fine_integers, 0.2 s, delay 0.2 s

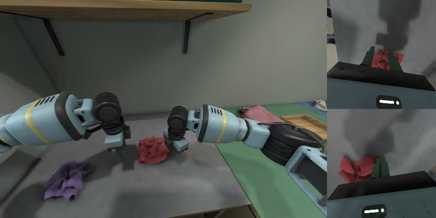R 520 -84 44, -2 5 -100, -88 -47 -1, 2. L 507 127 120, 1 0 -100, 100 9 1, 39. Base. Head -6 34. Camera 222 -9 504, 82 -8 -57, -10 -99 0
52046,-8404,4381,-26658,16022,636,166,50660,12689,11960,21079,23162,167,3891,0,0,0,-1005,6013

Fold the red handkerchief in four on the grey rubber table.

51768,-9842,4829,-25681,17102,1034,0,51071,11113,10857,24261,19623,248,3591,-4,-2,0,-1011,6010
